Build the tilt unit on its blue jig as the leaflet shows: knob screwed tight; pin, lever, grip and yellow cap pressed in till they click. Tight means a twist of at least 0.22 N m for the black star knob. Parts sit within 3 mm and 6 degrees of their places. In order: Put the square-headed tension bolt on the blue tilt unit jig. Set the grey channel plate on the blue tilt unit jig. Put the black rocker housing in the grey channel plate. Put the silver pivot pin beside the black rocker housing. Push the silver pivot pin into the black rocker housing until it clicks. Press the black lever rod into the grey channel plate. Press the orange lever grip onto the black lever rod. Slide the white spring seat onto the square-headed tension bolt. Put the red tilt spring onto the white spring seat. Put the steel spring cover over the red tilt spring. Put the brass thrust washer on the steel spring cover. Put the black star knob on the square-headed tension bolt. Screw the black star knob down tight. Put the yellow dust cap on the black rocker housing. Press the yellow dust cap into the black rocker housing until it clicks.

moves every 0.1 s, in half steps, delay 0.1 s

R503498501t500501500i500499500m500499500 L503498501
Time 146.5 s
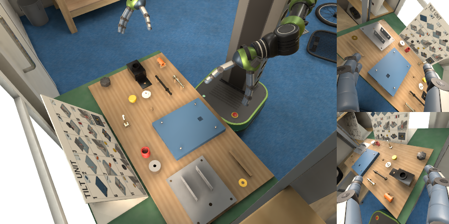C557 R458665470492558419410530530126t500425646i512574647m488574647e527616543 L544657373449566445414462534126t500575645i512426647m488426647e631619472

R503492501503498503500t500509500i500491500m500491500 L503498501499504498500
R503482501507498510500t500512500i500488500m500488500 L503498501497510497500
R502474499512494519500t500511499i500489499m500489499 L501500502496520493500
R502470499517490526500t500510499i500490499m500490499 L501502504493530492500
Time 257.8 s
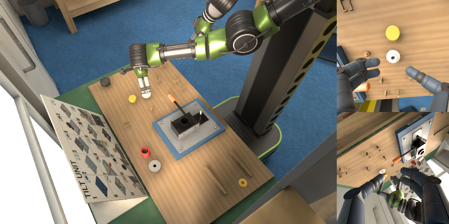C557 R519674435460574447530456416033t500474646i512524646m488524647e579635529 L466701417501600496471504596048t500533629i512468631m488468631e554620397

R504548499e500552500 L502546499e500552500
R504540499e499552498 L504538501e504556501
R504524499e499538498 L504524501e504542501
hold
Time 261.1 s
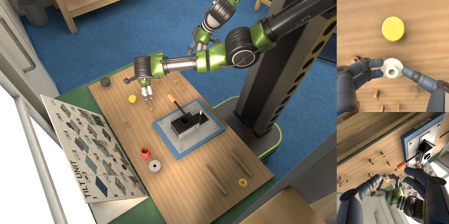C557 R519684435460574447530456416048t500467646i512532647m488532647e578647529 L468713417501600496469504595033t500525628i512475631m488476630e556633397

L570430457500490500500
L593438444500488500500
L606450436499488498500
L610460430499488498500
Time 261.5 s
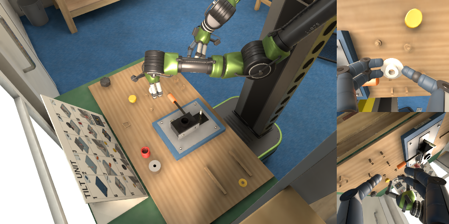C557 R519684435460574447530456416048t500467646i512532647m488532647e578647529 L480702410500600497463503593033t500525628i512475631m488476630e570645394

L612468429499488498500
L612474429499488498500
L614478429499488498500
L614480429499488498500
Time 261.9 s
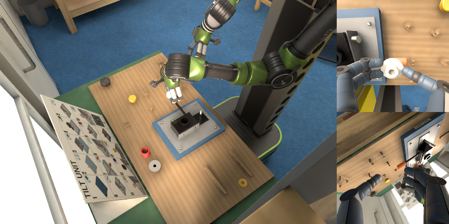C557 R519684435460574447530456416048t500467646i512532647m488532647e579647529 L499696398501600497457503590033t500525628i512475631m488476630e589654391

L612484429499488498500
L607492433499488498500
L599500440499488498500
L576508455499490498500
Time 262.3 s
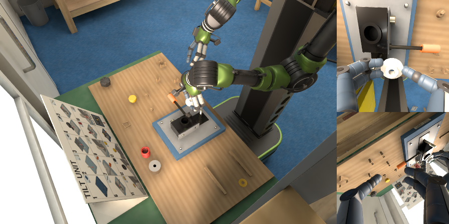C557 R519684435460574447530456416048t500467646i512532647m488532647e579647529 L518694386501600497450503587033t500525628i512475631m488476630e606658390

L549516470499490498500
L526514483
hold
hold
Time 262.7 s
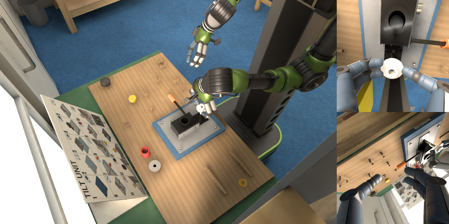C557 R519684435460574447530456416048t500467646i512532647m488532647e579647529 L527696381502600497446504584033t500525628i512475631m488476630e616659392

hold
hold
hold
L501500502
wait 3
L498502501497502503500
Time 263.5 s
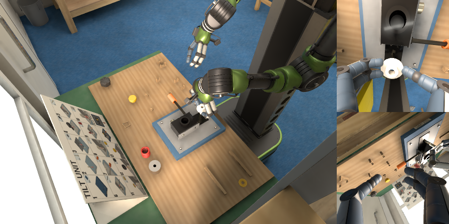C557 R519684435460574447530456416048t500467646i512532647m488532647e579647529 L527696381502600497446504584033t500525628i512475631m488476630e616659392

L497506499495502506500
L497510499495502506500
L499510498t500494498i500507497m500505499
L502508499
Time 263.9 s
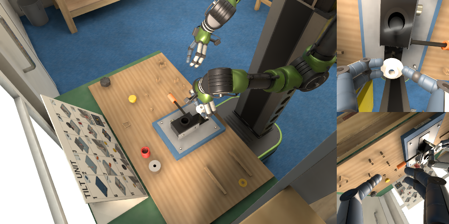C557 R519684435460574447530456416048t500467646i512532647m488532647e579647529 L526697381500600495446504584033t500525628i512475631m488476630e616659392

L502508499
hold
hold
hold
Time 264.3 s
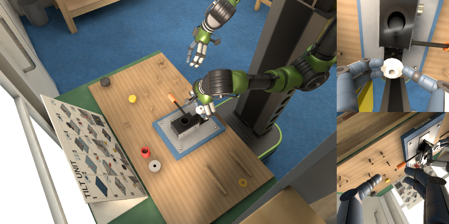C557 R519684435460574447530456416048t500467646i512532647m488532647e579647529 L526699381500600494446505584033t500525629i512475630m488476630e617659392

hold
L503514501
L503532501502500499500
L503548501504500499500
L500552500503500497500
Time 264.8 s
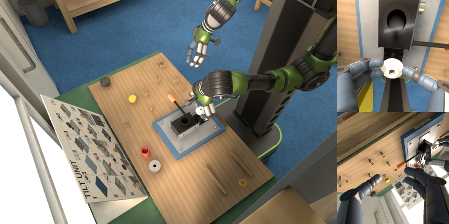C557 R519684435460574447530456416048t500467646i512532647m488532647e579647529 L526701381500600495447504584033t500525629i512475630m488476630e617659392

L502548499503500497500
L500538500
L502522499
hold
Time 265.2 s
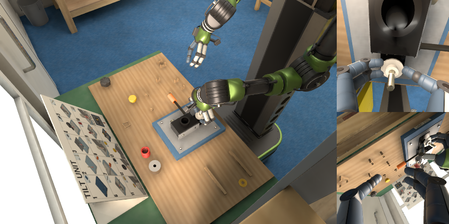C557 R519684435460574447530456416048t500467646i512532647m488532647e579647529 L526709381502600497446504584033t500525629i512475630m488476630e617659392

L503502501
hold
hold
Lt500495498i500505498m500503499
